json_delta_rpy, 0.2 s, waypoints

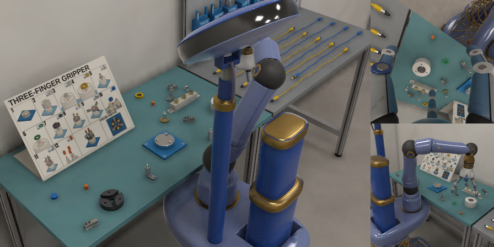R 227 -333 159, 0 0 -100, 0 100 0, 142, tips 0 -82 147, 71 41 147, -71 41 147. Base. Camera -679 967 1170, 54 -58 -61, -73 -68 1

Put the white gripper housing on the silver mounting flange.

{"arm": {"position": {"x": 4.2, "y": -0.2, "z": 1.8}, "grip": 0.92, "thumb": {"thumb_x": 0.0, "thumb_y": 10.3, "thumb_z": 0.0}, "index": {"index_x": -8.7, "index_y": -5.1, "index_z": 0.0}, "middle": {"middle_x": 8.7, "middle_y": -5.1, "middle_z": 0.0}}, "base": {"forward": 0.2, "left": 0.0, "turn_left": 0.0}}
